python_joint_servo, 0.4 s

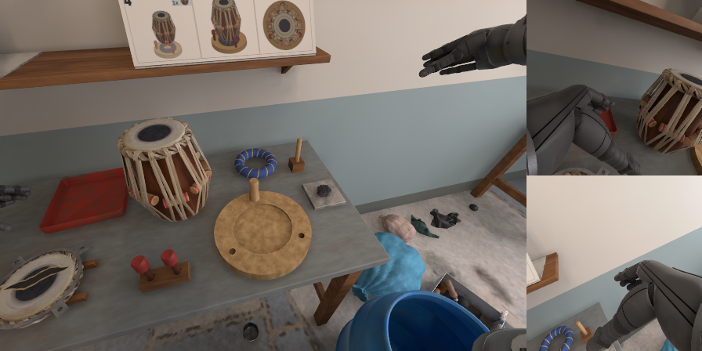R joints 50 96 -18 109 88 -60 84, 489 -426 1147, 56 56 -61, 70 -72 -2, 81, tips 13 -10 103, 18 89 104, 3 90 105, -11 90 102, -24 88 86. L joints -1 74 11 99 112 -50 26, 507 371 948, 14 -81 -57, -99 -17 0, 81, tips 12 11 103, 18 -87 105, 3 -89 106, -11 -90 102, -23 -88 86. Torso joints 604. Base. Head -14 43. Camera 132 -21 1280, 71 -18 -68, -24 -97 0
right.servo_j([0.875, 1.684, -0.322, 1.898, 1.535, -1.053, 1.467])
right.gripper.move(0.081)
right.move_thumb(0.013, -0.010, 0.103)
right.move_index(0.018, 0.089, 0.104)
right.move_middle(0.003, 0.090, 0.105)
right.move_ring(-0.011, 0.090, 0.102)
right.move_little(-0.024, 0.088, 0.086)
left.servo_j([-0.011, 1.285, 0.197, 1.736, 1.961, -0.878, 0.448])
left.gripper.move(0.081)
left.move_thumb(0.012, 0.011, 0.103)
left.move_index(0.018, -0.087, 0.105)
left.move_middle(0.003, -0.089, 0.106)
left.move_ring(-0.011, -0.090, 0.102)
left.move_little(-0.023, -0.088, 0.086)
torso.move(0.604)
base.move(0.000, 0.000, 0.000)
head.move(-0.245, 0.748)

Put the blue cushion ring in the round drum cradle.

right.servo_j([0.981, 1.179, -0.582, 1.518, 1.433, -0.935, 0.554])
left.servo_j([-0.017, 1.282, 0.202, 1.736, 1.960, -0.879, 0.446])
left.move_thumb(0.012, 0.011, 0.104)
left.move_index(0.018, -0.089, 0.105)
torso.move(0.605)
